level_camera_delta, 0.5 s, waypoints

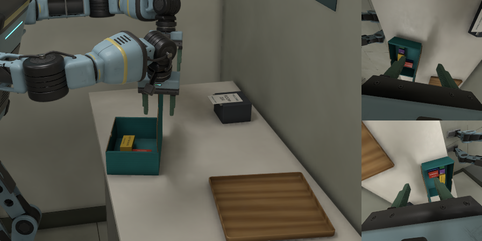R -56 687 1482, -2 97 25, -100 -3 4, 61. L -48 693 1838, -3 97 -23, 100 2 -1, 80. Base. Camera 937, 0 44 90, 100 -1 0

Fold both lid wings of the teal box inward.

R500504501500499500491 L500499500499500500491 B500500500
